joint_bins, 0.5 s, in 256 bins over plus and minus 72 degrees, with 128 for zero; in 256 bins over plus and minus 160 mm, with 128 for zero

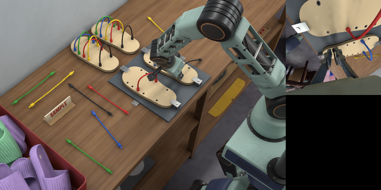R joints -34 36 -28 120 -22 34 118, 436 -55 67, 0 -47 -88, 100 2 -1, 16. Torso joints 352. Base. Camera -46 761 1191, 38 -46 -80, -77 -63 0

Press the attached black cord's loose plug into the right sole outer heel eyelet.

147 109 143 129 115 141 55 66 128 128 128 128
